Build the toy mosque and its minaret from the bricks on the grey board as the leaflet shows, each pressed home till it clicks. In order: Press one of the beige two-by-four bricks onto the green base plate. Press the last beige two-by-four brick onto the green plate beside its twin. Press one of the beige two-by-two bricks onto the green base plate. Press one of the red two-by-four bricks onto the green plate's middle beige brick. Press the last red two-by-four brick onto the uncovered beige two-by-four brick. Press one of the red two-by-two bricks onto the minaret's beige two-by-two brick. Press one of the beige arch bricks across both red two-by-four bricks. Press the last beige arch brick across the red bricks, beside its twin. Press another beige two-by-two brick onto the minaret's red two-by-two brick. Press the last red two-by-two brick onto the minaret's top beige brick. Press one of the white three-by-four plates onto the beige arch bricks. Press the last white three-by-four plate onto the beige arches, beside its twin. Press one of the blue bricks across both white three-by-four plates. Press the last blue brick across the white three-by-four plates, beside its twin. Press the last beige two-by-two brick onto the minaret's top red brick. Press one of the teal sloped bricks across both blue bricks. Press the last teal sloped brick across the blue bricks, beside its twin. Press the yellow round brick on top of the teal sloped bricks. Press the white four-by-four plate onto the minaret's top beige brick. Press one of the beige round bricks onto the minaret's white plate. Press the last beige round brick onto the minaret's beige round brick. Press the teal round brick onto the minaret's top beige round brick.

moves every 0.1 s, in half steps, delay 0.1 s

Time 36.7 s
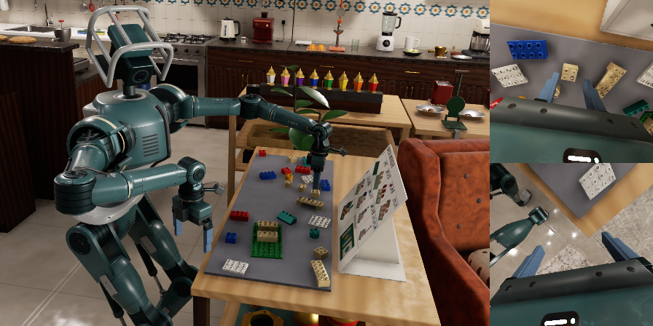C523 R470677524500600500574500433110e413615475 L576688645500600500475500403046e510623679

hold
hold
L496510499500496500500
L494522497
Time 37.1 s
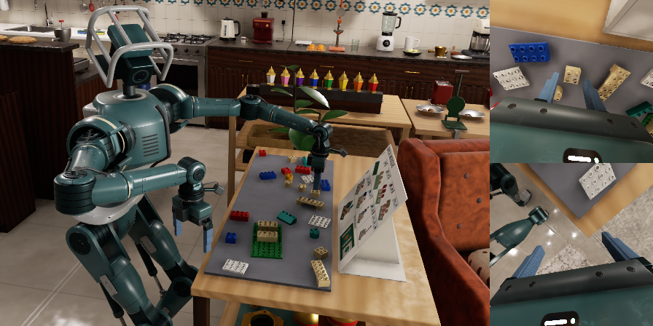C523 R470677524500600500574500433110e413615475 L577689646500600500474500404046e510623679

L494534497500496500500
L499536499
L499528499
L500514500
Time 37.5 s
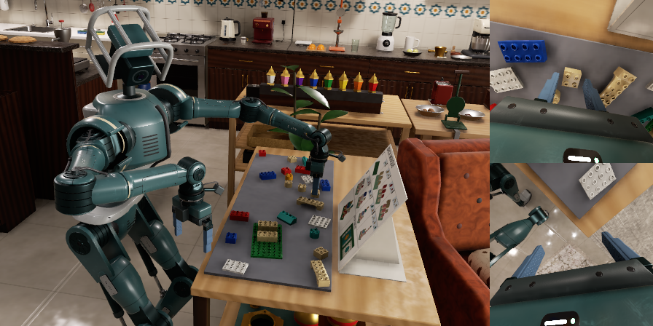C523 R470677524500600500574500433110e413615475 L576695645500600500476500403046e510626679

L500506500
hold
hold
L500500500500500500473
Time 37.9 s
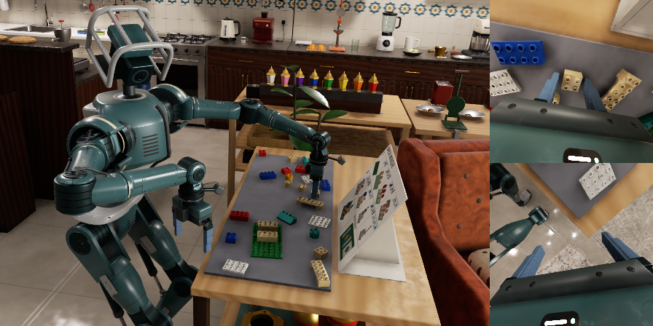C523 R470677524500600500574500433110e413615475 L576697645500600500476500403046e510627679

hold
hold
hold
hold
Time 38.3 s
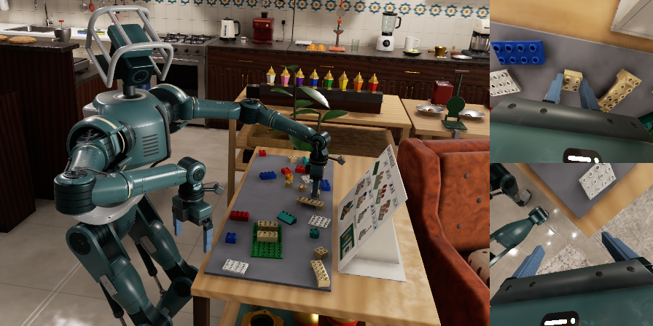C523 R470677524500600500574500433110e413615475 L576697645500600500476500403031e510627679

hold
L498496496
L491476481
L482454464500498500500e502470504
Re500494500 L469450439e503464497
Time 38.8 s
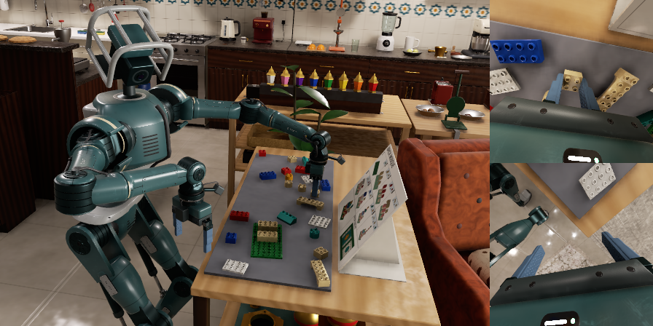C523 R470677524500600500574500433110e413615475 L575695644500600500476500403030e510626679

L457458420501496501500
L451468409501496501500
L451478406500494500500
L451482406
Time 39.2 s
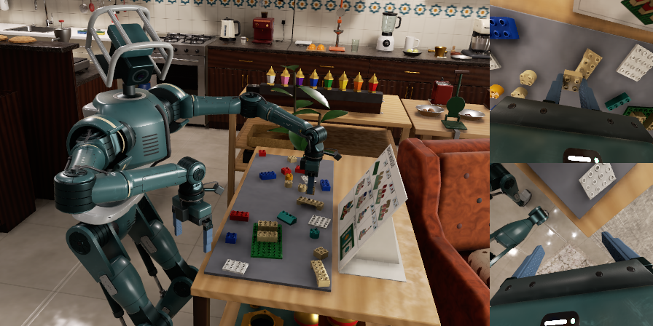C523 R470677524500600500574500433110e413614475 L567686628500600500479500402030e511620677

L449484404500496500500
L449488404499494501500
L451492403499494501500
L451496403500496500500
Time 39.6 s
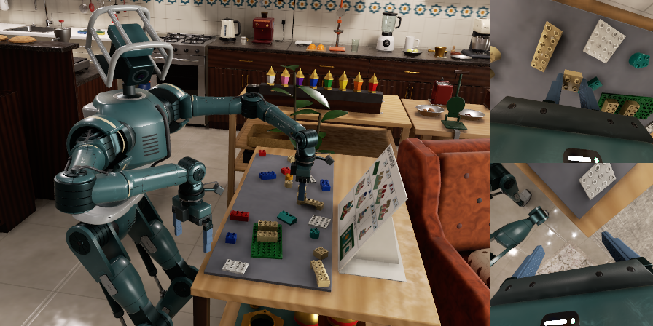C523 R470677524500600500574500433110e413614475 L556682607500600500483500401030e512618668

L449498404500496500500
L449498404500494500500
L449500404
L452504404500496500500
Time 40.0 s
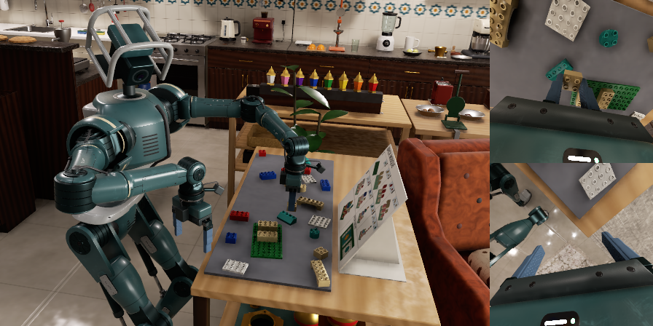C523 R470677524500600500574500433110e413614475 L545682587500600500487500401030e512618653

L452508404497494500500
L451512406497494500500
L451514406500496500500
L452522410500496500500
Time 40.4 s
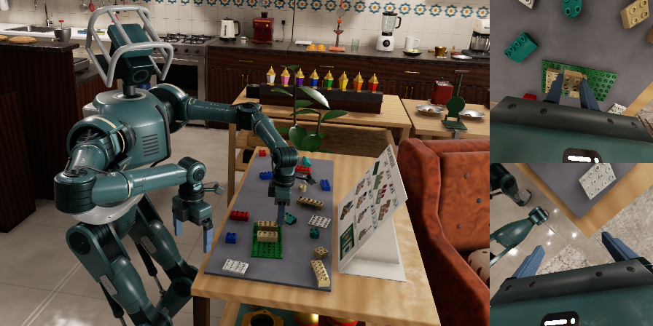C523 R470677524500600500574500433110e413614475 L535683566500600500491500400030e509620636

L457528420500496500500
L471532443
L482534464499498499500
L494522483
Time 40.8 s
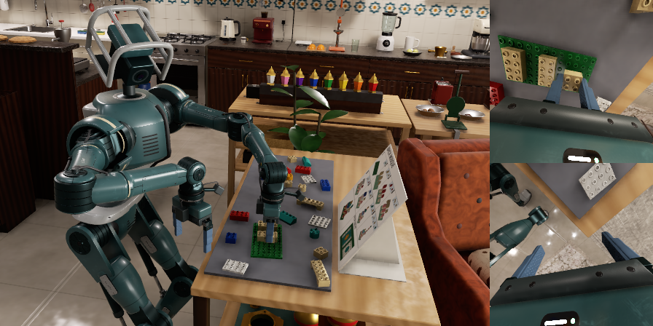C523 R470677523500600500574500433110e413614475 L526689549499600500493500400030e501624619

L498508496
L500500500
hold
L500502500
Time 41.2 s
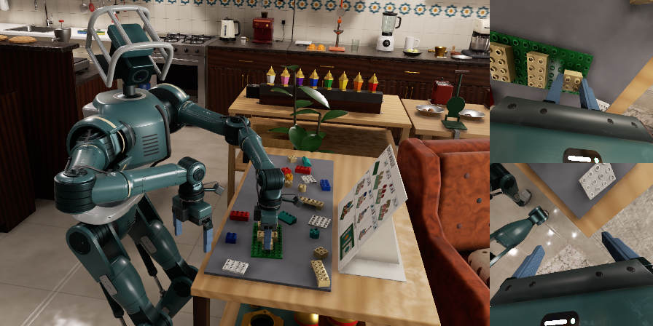C523 R470677524500600500574500433110e413614475 L525692547500600500494500400030e499626617

L501512499
L500522500
L497516503
L496506504
